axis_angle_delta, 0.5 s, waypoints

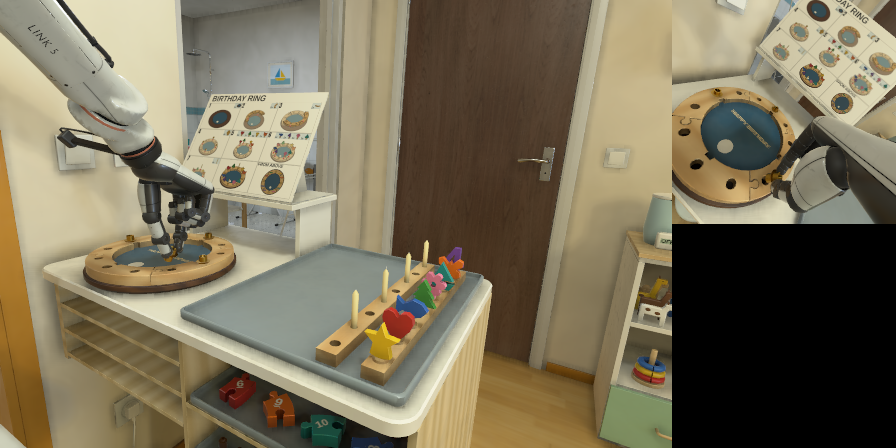R 521 259 93, 0 0 -100, 98 21 0, 3, tips 22 48 177, 23 80 178, 9 64 89, -14 61 79, -31 60 72. Base. Camera 53 -385 326, 84 49 -24, 51 -86 4

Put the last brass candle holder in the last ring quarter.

position: -5.1 8.6 1.0; rotation: -0.95 -0.24 0.21 19.1; gripper: 0.0; thumb: 0.1 1.1 -0.3; index: 0.2 -1.1 -0.4; middle: 0.0 0.0 0.0; ring: 0.0 0.0 0.1; little: 0.1 0.0 0.0
base: 0.0 0.0 0.0
